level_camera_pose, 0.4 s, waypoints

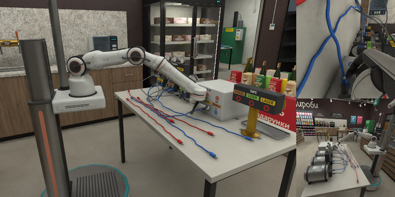R 396 514 1313, 71 61 36, -45 0 89, 2, tips 26 50 153, 26 82 157, 9 64 88, -14 62 79, -31 60 72. Base. Camera 1362, 0 32 95, 100 1 0
R599628578571561536455500589002t500500500i500500500m500500500r500500500l500500500 B500500500

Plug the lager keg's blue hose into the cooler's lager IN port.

R602628580571561536455500589000t502522488i504479489m500500501l501500500
